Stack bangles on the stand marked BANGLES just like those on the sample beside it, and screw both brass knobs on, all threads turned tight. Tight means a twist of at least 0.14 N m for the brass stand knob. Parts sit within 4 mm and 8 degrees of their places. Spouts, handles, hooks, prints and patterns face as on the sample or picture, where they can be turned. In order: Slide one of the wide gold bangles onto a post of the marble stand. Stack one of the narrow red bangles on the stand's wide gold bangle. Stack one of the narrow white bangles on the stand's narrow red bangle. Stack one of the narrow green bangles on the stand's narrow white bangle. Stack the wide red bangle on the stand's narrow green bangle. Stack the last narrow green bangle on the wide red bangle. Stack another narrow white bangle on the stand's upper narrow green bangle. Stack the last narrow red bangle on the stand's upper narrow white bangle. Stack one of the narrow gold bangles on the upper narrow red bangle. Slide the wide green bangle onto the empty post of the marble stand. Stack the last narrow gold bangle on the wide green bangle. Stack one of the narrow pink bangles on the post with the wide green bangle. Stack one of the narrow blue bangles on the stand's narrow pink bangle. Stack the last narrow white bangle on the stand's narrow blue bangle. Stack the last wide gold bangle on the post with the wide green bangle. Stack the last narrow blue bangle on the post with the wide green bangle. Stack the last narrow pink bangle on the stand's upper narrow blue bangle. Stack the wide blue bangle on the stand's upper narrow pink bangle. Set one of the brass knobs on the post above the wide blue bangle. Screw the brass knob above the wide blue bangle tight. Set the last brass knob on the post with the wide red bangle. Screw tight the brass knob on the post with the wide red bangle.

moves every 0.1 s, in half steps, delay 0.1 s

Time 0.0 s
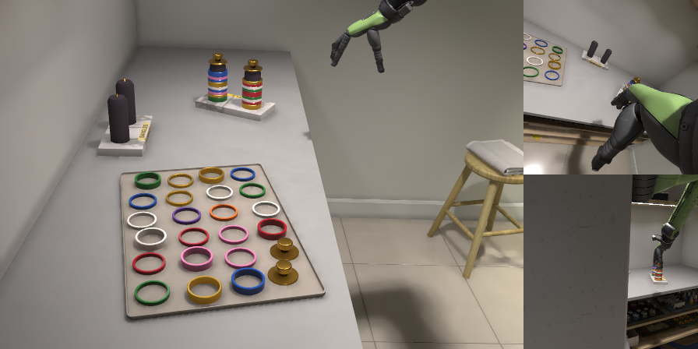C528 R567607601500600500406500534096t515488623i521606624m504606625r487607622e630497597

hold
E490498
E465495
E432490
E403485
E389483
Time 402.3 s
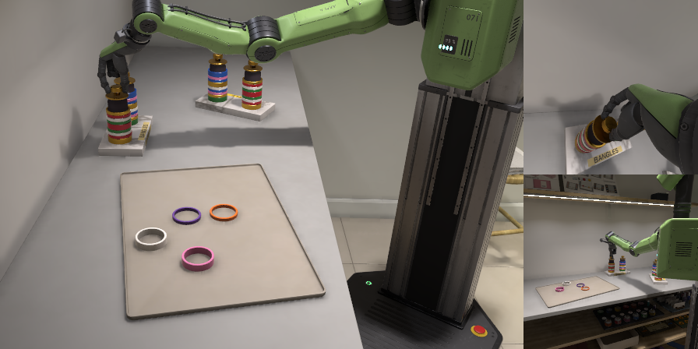C528 R419624588500600500420500560003t500534625i530560625m507544569r490542562e507593599

Rt515512498i492487495
Rt514513496
Rt515515495i493486493
Rt515517494i493485493
Rt515518494i493485494
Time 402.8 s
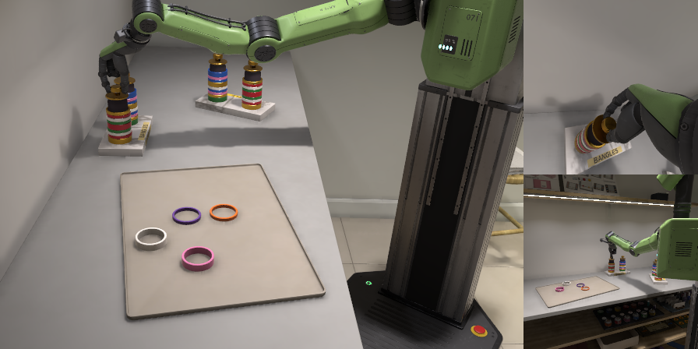C528 R419624588500600500420500560009t505530625i526563625m507544569r490542562e507593599

Ri494483494
Rt511521493
Rt504501499i498501500
Rt502499499i500503500
Rt501497499i499505500
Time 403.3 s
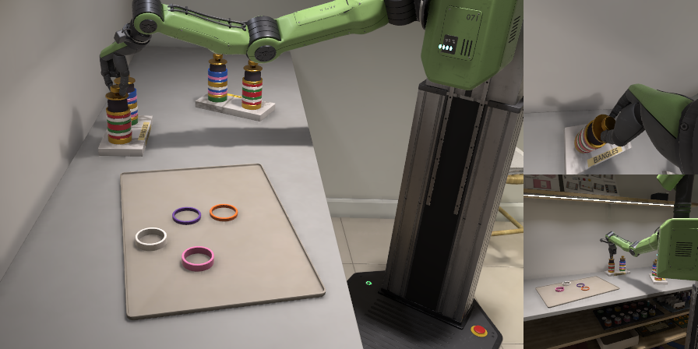C528 R419624588500600500420500560014t516527625i515567625m507544569r490542562e507593599

Rt498498500i501503500
Rt491500500i508501500
Rt485504500i515496500
Rt484508500i515493500
Rt491509500i509492500
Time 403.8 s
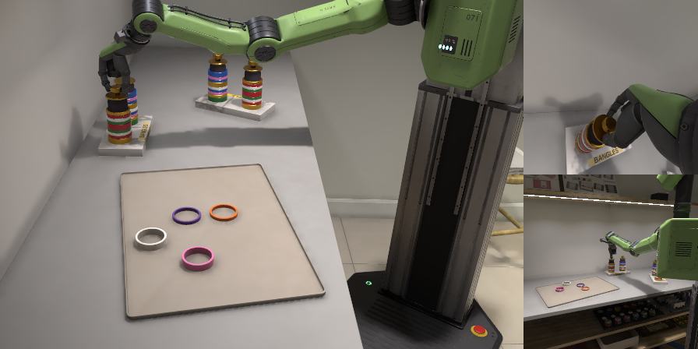C528 R419624587500600500420500560017t507525625i523570625m507544569r490542562e507593599

Rt502512499i500489498
Rt511516498i493484495
Rt513517497i491483494
Rt515511499i492487496
Rt515511498i492487495
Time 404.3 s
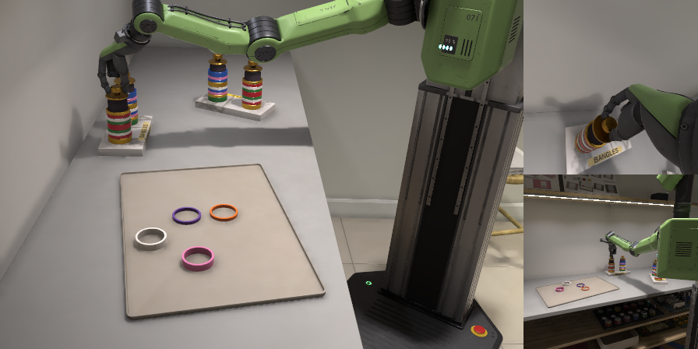C528 R419624588500600500420500560003t500534624i530560625m507544569r490542562e507593599

Rt516512497
Rt516514496i493486494
Rt515516495i492486494
Rt515517494
Rt514519494i494483494
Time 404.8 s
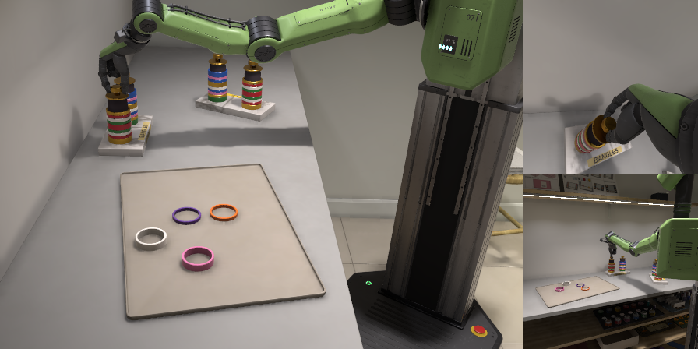C528 R419624588500600500420500560010t506529625i524564626m507544569r490542562e507593599

Rt512520493
Ri499482494
Rt502500499i498502500
Rt501497500i499505500
Rt500497500i500505500
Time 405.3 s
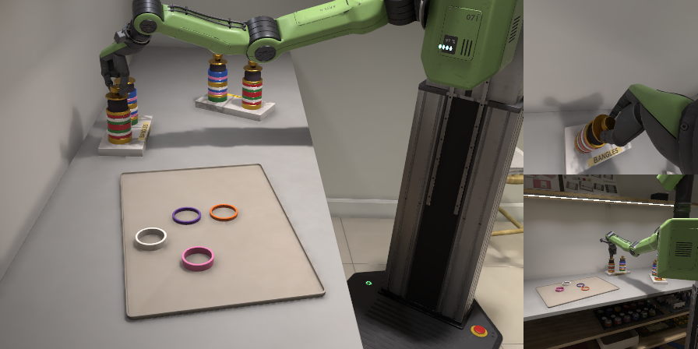C528 R419624588500600500420500560014t517527625i515566625m507544569r490542562e507593599

Rt494498500i505503500
Rt486502500i512498500
Rt483506500i516494500
Rt487509499i512492499
Rt497511499i503490498
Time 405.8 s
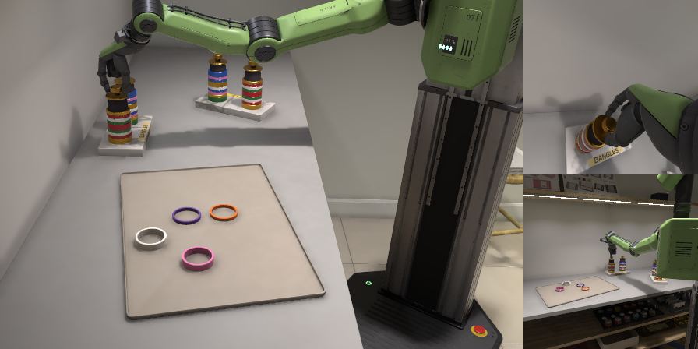C528 R419624587500600500420500560015t503526625i527568626m507544569r490542562e507593599

Rt508514499i495486497
Rt513517498i491484495
Rt516511499i493487496
Ri493487495
Rt515512498i493487495
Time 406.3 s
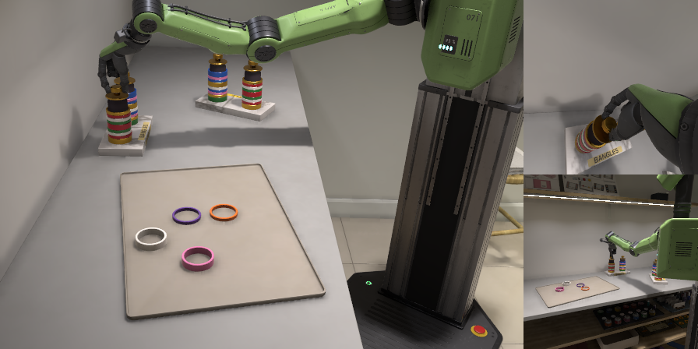C528 R419624587500600500420500560004t501534625i529561625m507544569r490542562e507593599

Rt515514496
Rt515515495i493486494
Rt515517494i493485493
Rt514518494i493484494
Rt512520493
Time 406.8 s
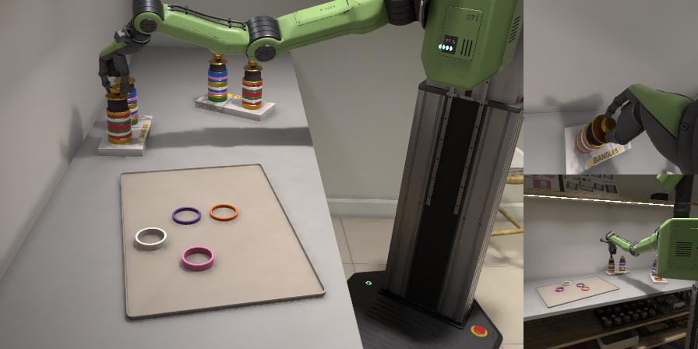C528 R419624588500600500420500560011t509528625i522565625m507544569r490542562e507593599

Rt510521493
Rt503501499i498501500
Rt502498499i499504500
Rt501497500i499505500
Rt497498500i502503500
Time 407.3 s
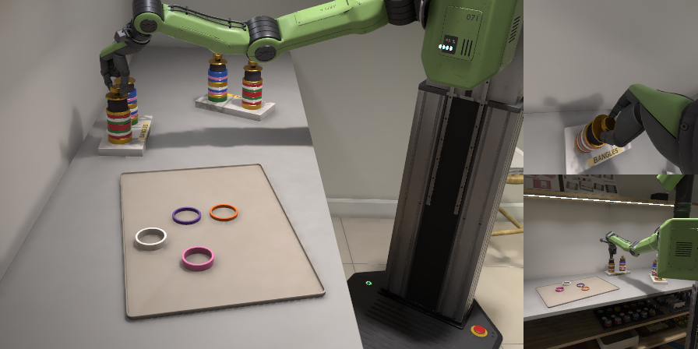C528 R419624588500600500420500560016t516526625i515568625m507544569r490542562e507593599

Rt489500500i509500500
Rt484505500i515495500
Rt484508500i514492500
Rt493509500i507491499
Rt504513499i498488498
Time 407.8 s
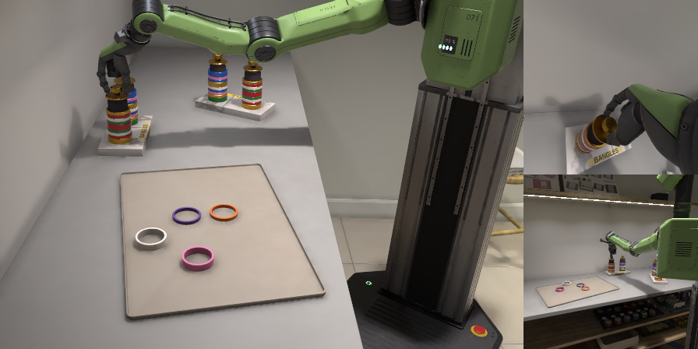C528 R419624587500600500420500560013t500528625i530566626m507544569r490542562e507593599

Rt512517498i492484495
Rt513517497i491484494
Rt516511498i493487495
Rt516511498i493487495
Rt516512497i493487494
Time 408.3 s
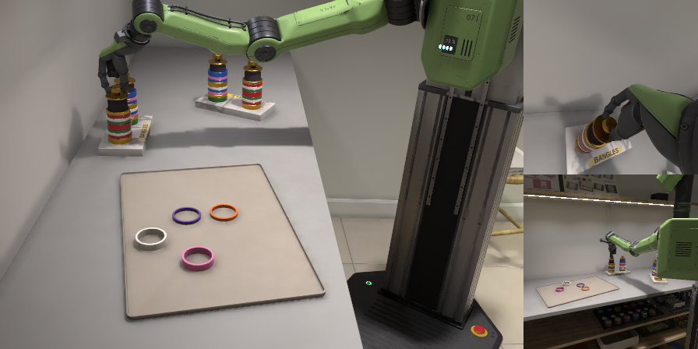C528 R419624587500600500420500560004t501534625i529561625m507544569r490542562e507593599

Rt515515496i492487494
Rt515517495
Rt514518494i494484494
Rt513519493i495483494
Rt512520493
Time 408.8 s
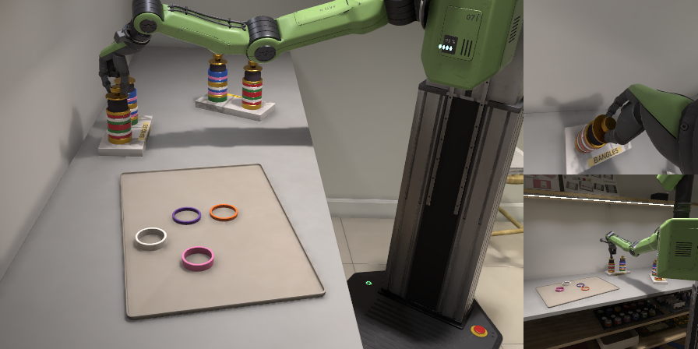C528 R419624588500600500420500560012t509528625i521565625m507544569r490542562e507593599

hold
Rt503499499i499503500
Rt501497499i499506500
Rt499497500i500505500
Rt492499500i506502500
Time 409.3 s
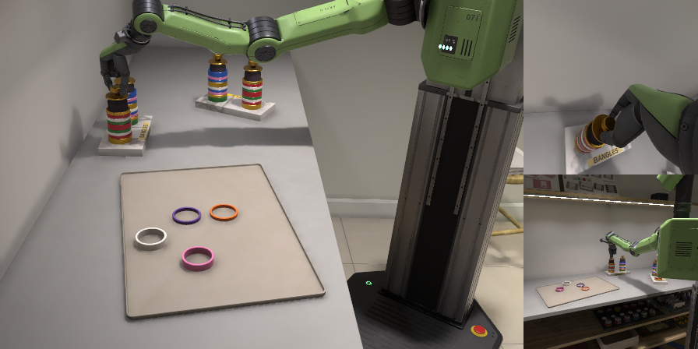C528 R419624588500600500420500560017t517525624i515569625m507544569r490542562e507593599

Rt485503500i513497500
Rt483507500i516493500
Rt489509500i511492500
Rt500511500i502490499
Rt510516498i494485496
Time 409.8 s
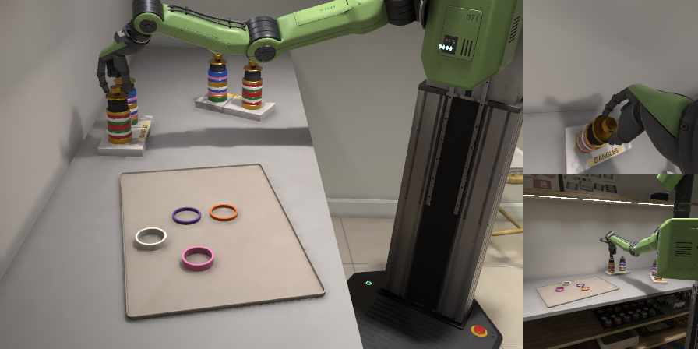C528 R419624587500600500420500560011t498529625i532565625m507544569r490542562e507593599

Rt514517497i491483494
Rt515511498i492487495
Rt515511498
Rt516512498i493487495
Rt516514496i493487494
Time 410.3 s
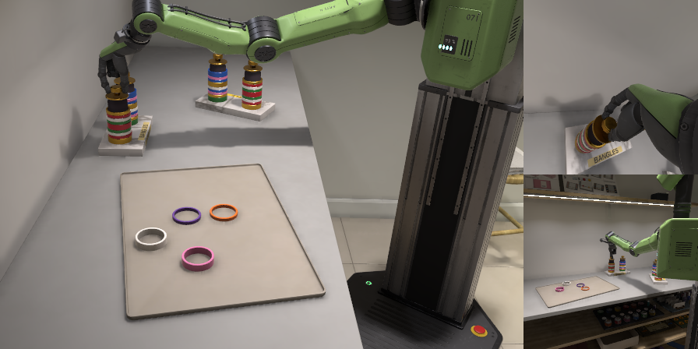C528 R419624588500600500420500560006t502532625i528561625m507544569r490542562e507593599

Rt515516495i492486494
Rt515517494
Rt513519494i494484494
Rt511521493
Rt509521493
